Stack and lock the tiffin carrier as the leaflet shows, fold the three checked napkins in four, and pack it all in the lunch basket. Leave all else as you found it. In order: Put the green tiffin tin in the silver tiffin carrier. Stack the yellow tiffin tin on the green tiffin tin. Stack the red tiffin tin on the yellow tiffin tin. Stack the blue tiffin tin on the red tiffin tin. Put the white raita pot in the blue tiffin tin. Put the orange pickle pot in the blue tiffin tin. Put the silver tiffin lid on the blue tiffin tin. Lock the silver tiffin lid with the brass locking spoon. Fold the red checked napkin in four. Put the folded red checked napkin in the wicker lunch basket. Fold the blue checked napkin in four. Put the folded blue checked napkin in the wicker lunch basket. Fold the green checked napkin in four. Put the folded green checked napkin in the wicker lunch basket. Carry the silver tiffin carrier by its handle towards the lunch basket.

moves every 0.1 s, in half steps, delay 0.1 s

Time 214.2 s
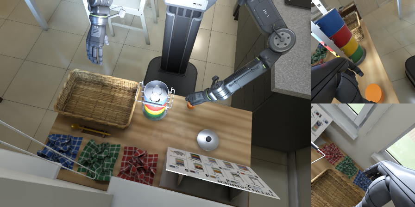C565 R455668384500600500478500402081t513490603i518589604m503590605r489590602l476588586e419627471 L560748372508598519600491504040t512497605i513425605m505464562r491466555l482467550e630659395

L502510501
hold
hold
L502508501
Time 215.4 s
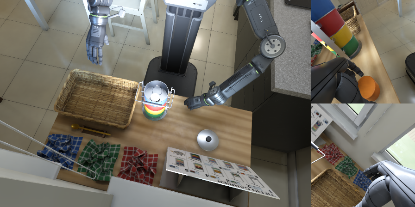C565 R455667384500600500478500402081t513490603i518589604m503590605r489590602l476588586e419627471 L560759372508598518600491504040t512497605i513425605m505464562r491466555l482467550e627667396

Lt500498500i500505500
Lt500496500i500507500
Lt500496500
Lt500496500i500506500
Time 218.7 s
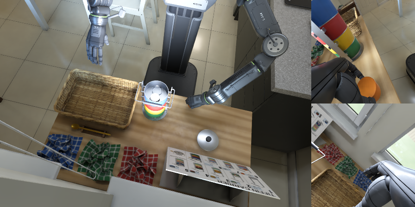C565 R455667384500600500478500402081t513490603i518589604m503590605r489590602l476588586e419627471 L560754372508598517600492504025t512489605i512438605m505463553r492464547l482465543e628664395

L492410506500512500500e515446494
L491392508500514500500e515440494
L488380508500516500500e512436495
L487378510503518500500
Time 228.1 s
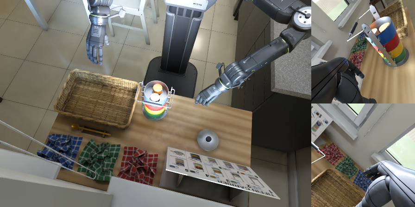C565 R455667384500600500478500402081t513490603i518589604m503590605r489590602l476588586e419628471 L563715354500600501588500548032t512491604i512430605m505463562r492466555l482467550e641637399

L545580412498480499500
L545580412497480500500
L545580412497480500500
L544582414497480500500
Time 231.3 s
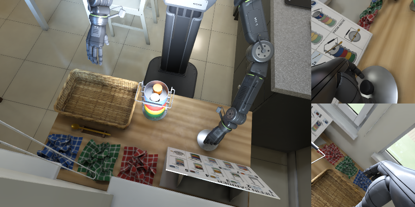C565 R455667384500600500478500402081t513490603i518589604m503590605r489590602l476588586e419628471 L579760323500600500574500567030t512490604i512431605m505463562r492466555l482467550e619676397

Lt500495500i500505500
Li500505500
Lt500496500i500505500
Lt500496500i500505500
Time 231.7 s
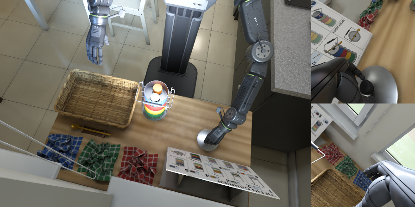C565 R455667384500600500478500402081t513490603i518589604m503590605r489590602l476588586e419628471 L579760323500600500574500567024t513486604i512436605m505463562r492466555l482467550e619676397

Lt500496500i500506500
Lt500496500i500506500
Lt500496500i500506500
Lt500496500i501506500
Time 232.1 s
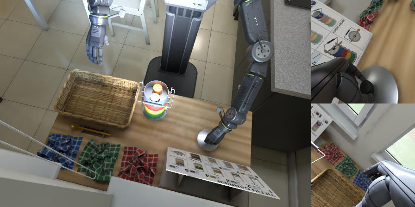C565 R455667384500600500478500402081t513490603i518589604m503590605r489590602l476588586e419628471 L579760323500600500574500567015t513481604i512443606m505463562r492466555l482467550e619676397

Lt500496500i500502500
Lt500493499i501509498m500500499r500500499
Lt501485496i502517494m500500497r500500497l501500498
Lt502478493i504523491
Lm500500497
Lt502477492i504522491m500500497r500500498l500500498
Lr500500498
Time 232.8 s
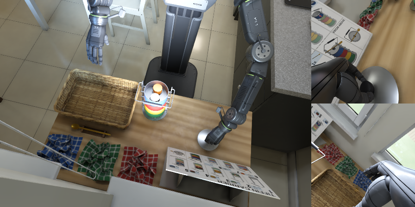C565 R455667384500600500478500402081t513490603i518589604m503590605r489590602l476588586e419628471 L579760323500600500574500567012t513479604i513446605m505463559r492466553l482467548e619676397

Lm500500497r500500498l500500498
hold
Li504523491m500500498r500500498l501499498
Lm500500498r500500498
L500496503
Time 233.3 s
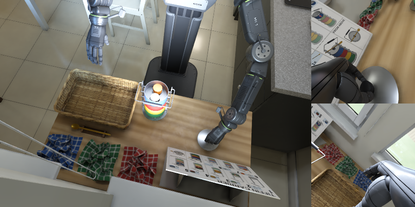C565 R455667384500600500478500402081t513490603i518589604m503590605r489590602l476588586e419628471 L579760323500600500574500567012t513479604i513446605m506463555r492466550l482467545e619676397

L500490503m500499498r500499498l500500499
L500482503e504482493
L500472503
L500462503
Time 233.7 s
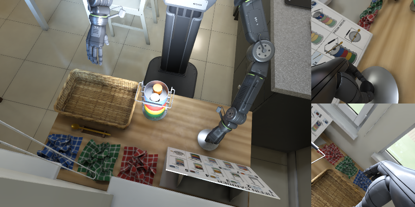C565 R455667384500600500478500402081t513490603i518589604m503590605r489590602l476588586e419627471 L579758323500600500574500567012t513479604i513445605m506462553r492465548l482466544e620673396

L498454506
L494446510
L482430524r499499499l500499499
L472414539
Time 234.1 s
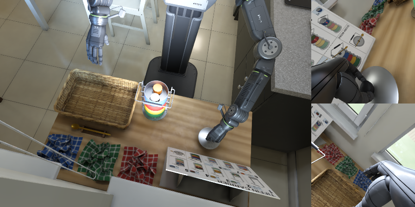C565 R455668384500600500478500402081t513490603i518589604m503590605r489590602l476588586e419627471 L578752324500600500574500567012t513479604i513445605m506462553r492465548l482466544e624668395

L465404551e532392487
L462400557e528394495
L462400557e529414503
L459400557e534444513
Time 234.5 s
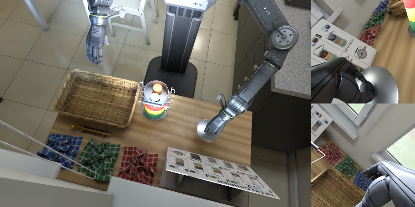C565 R455667384500600500478500402081t513490603i518589604m503590605r489590602l476588586e419627471 L573736331500600499574501567012t513479604i513445605m506462553r491465547l482465543e630651393

L458400556e534458516
L456398555
L455400553
L452402551
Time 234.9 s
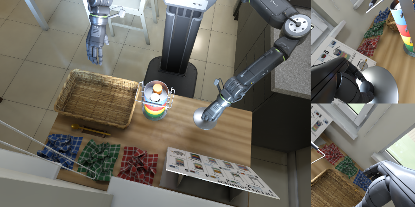C565 R455667384500600500478500402081t513490603i518589604m503590605r489590602l476588586e419628471 L566719340500600499574500567012t513479604i513445605m506462553r491465547l482465543e636641396

L449402548
L446404549e487456497
L442406548e481452495
L437410546
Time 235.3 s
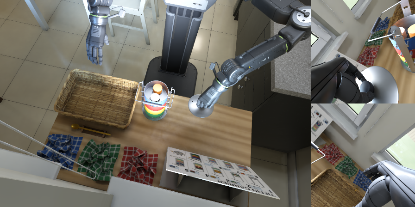C565 R455667384500600500478500402081t513490603i518589604m503590605r489590602l476588586e419628471 L557703348500600499574500567012t513479604i513445605m506462553r491465547l482465543e637634397

L429424544
L420442542
L412464539
L408480535e422480471
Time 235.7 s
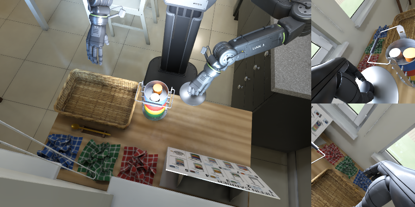C565 R455667384500600500478500402081t513490603i518589604m503590605r489590602l476588586e419627471 L545689356500600500574500567012t513479604i513445605m506462553r491465547l482465543e632627395

L406490533
L408494532
L408496532
L409498530
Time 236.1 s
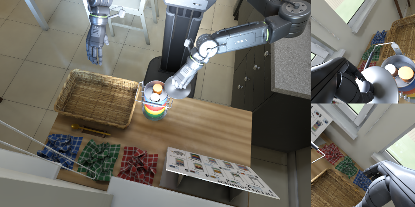C565 R455668384500600500478500402081t513490603i518589604m503590605r489590602l476588586e419628471 L528687361501600500574500567012t513479604i513445605m506462553r491465547l482465543e618624390

L412502530e415498486
L419506528
L446510520
L474512512
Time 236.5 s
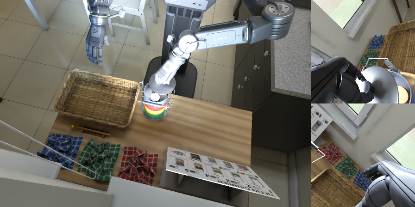C565 R455668384500600500478500402081t513490603i518589604m503590605r489590602l476588586e419628471 L512687366501600500574499567012t513479604i513445605m506462553r491465547l482465543e603624387

L495510506
hold
hold
hold
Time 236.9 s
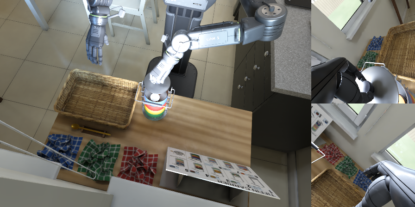C565 R455668384500600500478500402081t513490603i518589604m503590605r489590602l476588586e419627471 L509689367500600500574500567012t513479604i513445605m506462553r491465547l482465543e600625387

L502498501t503478493r500499500
hold
L503504500
L503510500
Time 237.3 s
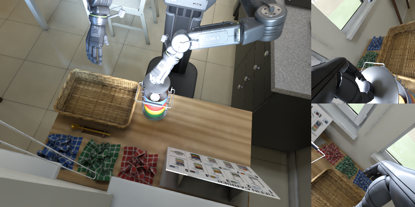C565 R455668384500600500478500402081t513490603i518589604m503590605r489590602l476588586e419628471 L509689367500600500574500567012t514479604i513446605m506462553r491464547l482465543e599625387

L503524500
L501534498
L503542500
L503548500
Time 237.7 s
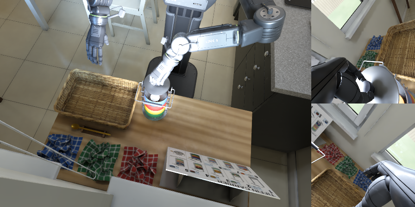C565 R455668384500600500478500402081t513490603i518589604m503590605r489590602l476588586e419628471 L509693367500600500574500567012t514479604i513446605m506462553r491464547l482465543e599628386

L504548501e493524496
L503548503
L503540503
L503534503
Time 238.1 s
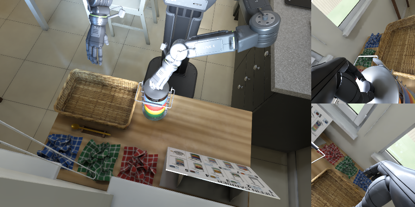C565 R455668384500600500478500402081t513490603i518589604m503590605r489590602l476588586e419628471 L509701367500600500574500567012t514479604i513446605m506462553r491464547l482465543e598632385

L502524501
L503518503
L502514501
L502512501
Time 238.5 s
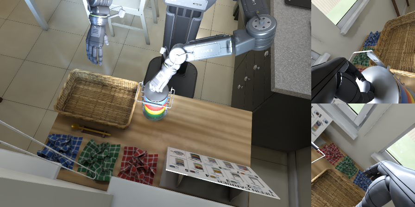C565 R455668384500600500478500402081t513490603i518589604m503590605r489590602l476588586e419628471 L509707367500600500574500567012t514479604i513446605m506462553r491464547l482465543e597636385

L502510501
L503508503
hold
hold
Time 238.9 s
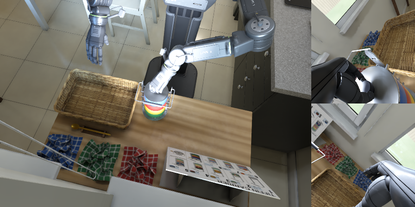C565 R455667384500600500478500402081t513490603i518589604m503590605r489590602l476588586e419628471 L508708367500600500574500567012t514479604i513446605m506462553r491464547l482465543e597637385

hold
Lt501488497i502512497
Lt500499500i500500501
Lt500501500i500499500
Lt500502500i500499499
Lt500502500i500499499
Lt500502500i500498500
Lt500508500i500491500m500501504r500501503l500500502
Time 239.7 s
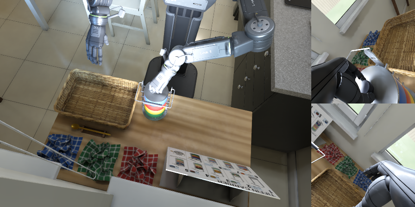C565 R455668384500600500478500402081t513490603i518589604m503590605r489590602l476588586e419628471 L508709367500600500574500567016t514482604i513443605m506462553r491464547l482465543e597637385

Lt499506500m500500505l500501502
Lt499504500m500500505r500502506l501502505
Lm500500505r500500503l500501503
L502492501m500501504r500500503
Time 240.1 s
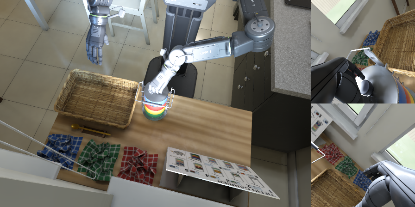C565 R455667384500600500478500402081t513490603i518589604m503590605r489590602l476588586e419628471 L509709367500600500574500567026t513488605i513434605m506462557r492465550l482466545e597637385

L502480501t500499500m500501503r500500502l500500501
L503464503l500500501
L503446503m500500501l500500501
L506434502r500500501l500500501e509458505
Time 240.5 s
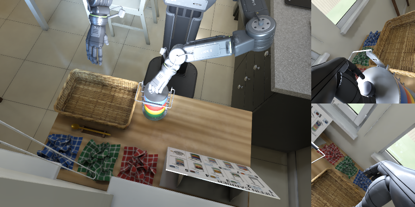C565 R455668384500600500478500402081t513490603i518589604m503590605r489590602l476588586e419628471 L509706367500600500574500567026t513487605i513434605m506464562r492466554l482467548e597636385

L512430502l500500501e513454506
L534440503500506500500e538458508
L570456507500516500500r500501501l501500501
L603472508500526500500
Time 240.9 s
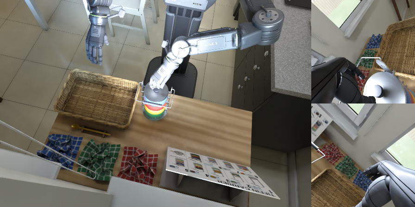C565 R455667384500600500478500402081t513490603i518589604m503590605r489590602l476588586e419627471 L510695367500600500575500567025t513487605i513434605m506463562r492466555l481467549e601628386

L623486509501530498500
L629494512503532500500
L630500513503532500500e623500546
L629504515503530500500e621506555
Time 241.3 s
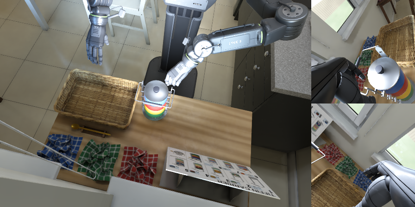C565 R455667384500600500478500402081t513490603i518589604m503590605r489590602l476588586e419627471 L529692368500600500584500554025t513487605i513434605m506463562r492466556l482467550e621627390

L630510516501530498500e613512561
L628518519501528498500
L627526521500526500500
L625532522500524500500
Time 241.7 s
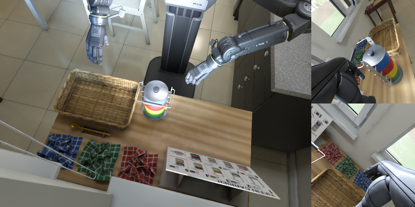C565 R455667384500600500478500402081t513490603i518589604m503590605r489590602l476588586e419628471 L551693371500600500593500538025t513487605i513434605m506463562r492466556l482467550e642628401

L624538524501524498500
L624542524501524498500
L623542525501524498500
L611538523501520498500
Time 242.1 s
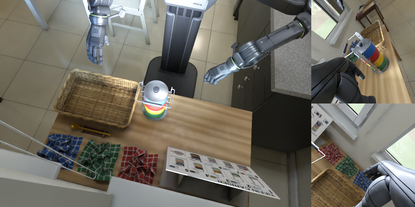C565 R455667384500600500478500402081t513490603i518589604m503590605r489590602l476588586e419628471 L573699374500600499597501524025t513487605i513434605m506463562r492466556l482467550e657636415

L591532519501516498500
L562522513501512498500
L535512508
hold
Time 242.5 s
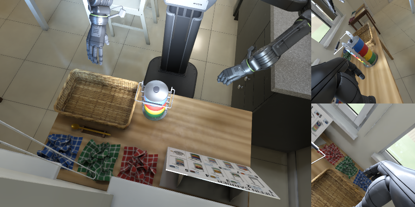C565 R455667384500600500478500402081t513490603i518589604m503590605r489590602l476588586e419628471 L589705377499600500599501514025t513487605i513434605m506463562r492466556l482467550e665641427

hold
hold
hold
hold
B502497500
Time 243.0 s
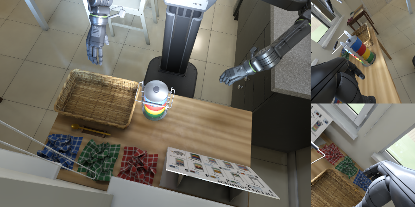C565 R455667384500600500478500402081t513490603i518589604m503590605r489590602l476588586e419627471 L591705378500600500599500513025t513487605i513434605m506463562r492466556l482467550e665641428

B509489500
B519479500
B528469501
B534461501
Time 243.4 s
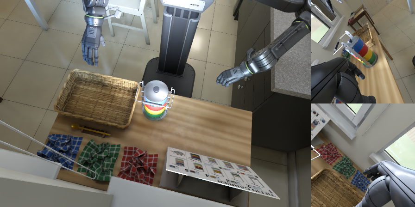C565 R449667380499600500478500402081t513490603i518589604m503590605r489590602l476588586e414627468 L585705374500600500599500513025t513487605i513434605m506463562r492466556l482467550e660641425

B538456500
B538456500
B536459501
B531465501
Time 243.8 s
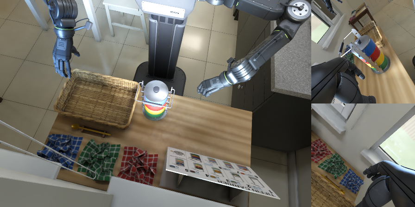C565 R425668367500600500478500402081t513490603i518589604m503590605r489590602l476588586e393628456 L561705362501600500599499513025t513487605i513434605m506463562r492466556l482467550e639641413

B523474500
B513485500
hold
hold
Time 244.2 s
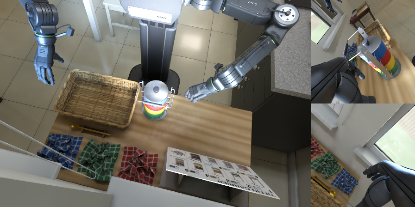C565 R414668361500600500478500402081t513490603i518589604m503590605r489590602l476588586e379627449 L550705356501600500599499513025t513487605i513434605m506463562r492466556l482467550e625641407

hold
hold
hold
hold
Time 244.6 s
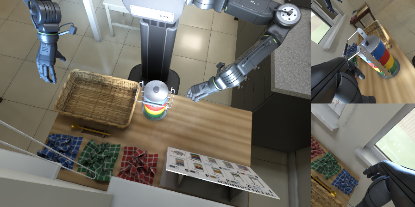C565 R416667362500600500478500402081t513490603i518589604m503590605r489590602l476588586e379627449 L552705356500600500599500513025t513487605i513434605m506463562r492466556l482467550e625641407

hold
hold
hold
hold
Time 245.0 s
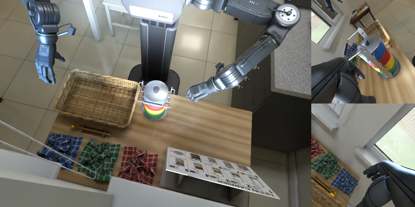C565 R415667362500600500478500402081t513490603i518589604m503590605r489590602l476588586e379628449 L551705356500600500599500513025t513487605i513434605m506463562r492466556l482467550e625641406

hold
R498518493503500500500t500501501i500499501m500498500r500498500l500499501
R497538485506500500500t500506502i500497501r500494500l500496502
R498566472510500498500t500520504i500490503m500495501
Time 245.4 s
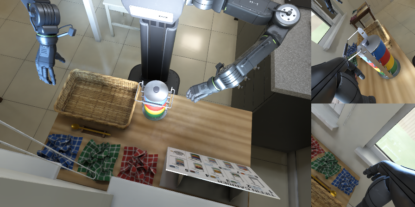C565 R415669361500600501478501402081t513491604i518588605m503589605r489589602l476587586e379628448 L551705356500600500599500513025t513487605i513434605m506463562r492466556l482467550e625641406

R498586462514500496500t500506501i500497500m500496500r500497500l500498501
R498598456514500496500t500502499i500499499m500496499r500495500
R496604455515500497500i500499498m500494499r500495500l500498501e519518435
R496606455515500497500t500500499i500495499m500495500r500495500l500494503e523516433
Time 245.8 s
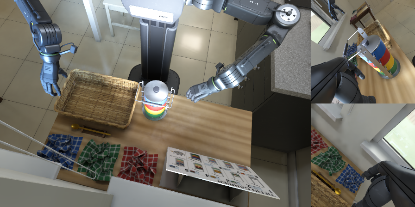C565 R415684354502600509478510403069t513500605i518580607m503583605r490582602l476584588e381630440 L551705356500600500599500513025t513487605i513434605m506463562r492466556l482467550e625641406

R496606455515500497500t500503500m500494501r500495500
R495604454514500496500t500505500i500498499m500494500r500495500l501493503
R495604454514500496500t500507500i500496500m500493500r500495500l501496502
R495606454514502496500t500504500r500495500l500495501
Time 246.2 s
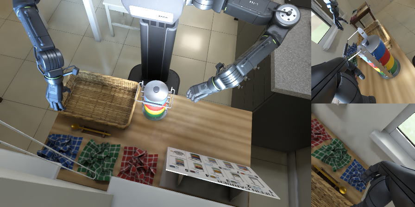C565 R414702346504598520479520404060t513503605i518575605m503576605r490576602l477577591e385633428 L551705356500600500599500513025t513487605i513434605m506463562r492466556l482467550e625642407

R496606455514502496500t500506500i500493500m500495500r500495500l500495500
R497600461513500498500t500504500i500492500m500495500r500495500l500497500e548550431
R499594467510500498500t500506500i500495500m500495500r500495500l500497499
R498582477i500495500m500495500r500495500l499496498
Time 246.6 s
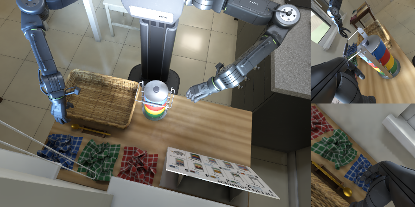C565 R413720338507596529479530407046t513509605i517567606m503569605r490569602l478569593e392642416 L551705356500600500599500513025t513487605i513434605m506463562r492466556l482467550e625642407

R498572487t500504500i500495500m500495500r500495500l499495498
R497564495t500504500i500494500m500495500r500495500l499500499
R498560496t500504500i500495500m500495500r500495500l500496500
R498552496t500504500m500495500r500495500
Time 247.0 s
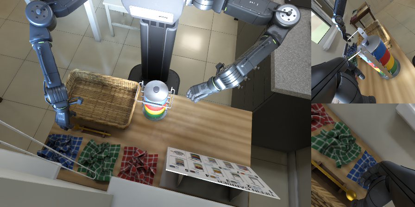C565 R413733336507595530479531407035t513514605i517561606m504563605r490563602l477565592e398650410 L551705356500600500599500513025t513487605i513434605m506463562r492466556l482467550e625642407

R500540497t500505500
R500524500t500504499i500497499m500499499
Rt501511497i500494498m500497499
Rt500501500i501500500m500499500
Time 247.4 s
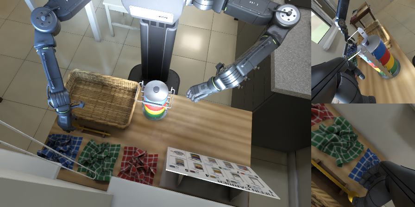C565 R413740335507595530479531407026t513520604i517557605m504559605r490559602l477561592e400655409 L551705356500600500599500513025t513487605i513434605m506463562r492466556l482467550e625642407

Ri500502501m500500501
hold
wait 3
R499496504
hold
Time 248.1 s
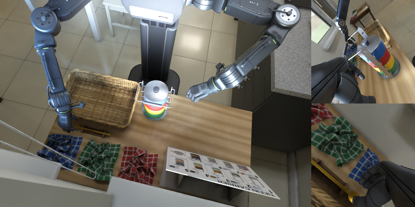C565 R413740335507595530479531407026t513520604i517558606m504559605r490559602l477561592e400655409 L551705356500600500599500513025t513487605i513434605m506463562r492466556l482467550e625642407

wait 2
Ri500501500
Rt500497501i500505501m500502500r500499500
Rt500487502i501515502m500510502r500489494l501495499
Rt500477500i502524500m501520501r501478480l503483491
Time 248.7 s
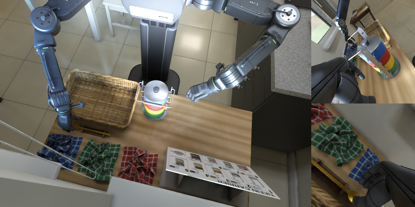C565 R413740335507595530479531407027t513519605i517560606m504559605r490559602l477561592e400655409 L551705356500600500599500513025t513487605i513434605m506463562r492466556l482467550e625642407

Rt500475498i502523498m502526500r502476463l506472474
Rt500481497i502516497m502521498r501486465l505478465
Ri501507498m501512498r501496478l501492471
Rr500501490l500500484
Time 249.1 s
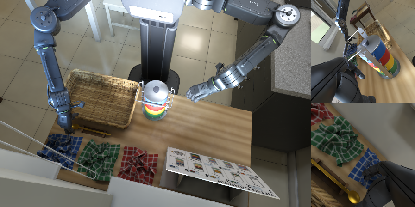C565 R413740335507595530479531407080t512493604i520587605m505585606r491532567l482533567e400655409 L551705356500600500599500513025t513487605i513434605m506463562r492466556l482467550e625642407

Rr500501496l500500496
Rt500502501i500498501m500497500r500501497l500500497
Rt500508501i500492501m500491500
Rt500512501i500488501m500488500
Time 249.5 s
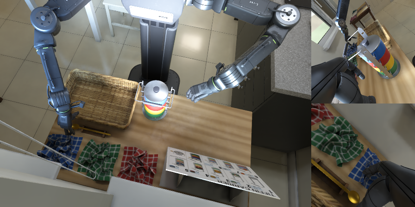C565 R413740335507595530479531407081t512490603i520589604m505589605r491533557l482532552e400655409 L551705356500600500599500513025t513487605i513434605m506463562r492466556l482467550e625642407

Rt500511501i500488500m500488500
Ri500490499m500488500
Rt500504499i500489500m500488500
Rt500504498i500488500m500488500
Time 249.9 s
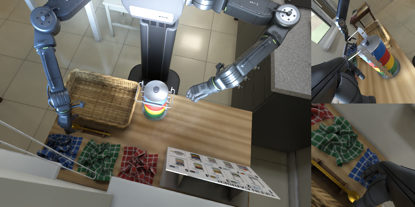C565 R413740335507595530479531407058t513503606i520574605m505574605r492534556l482533550e400655409 L551705356500600500599500513025t513487605i513434605m506463562r492466556l482467550e625642407

Rt500507499i500495500m500495500
Rt500510500i500495500m500495500
Rt500507500i500499500m500499500
Rt501509499i499493499m500494499r500500499
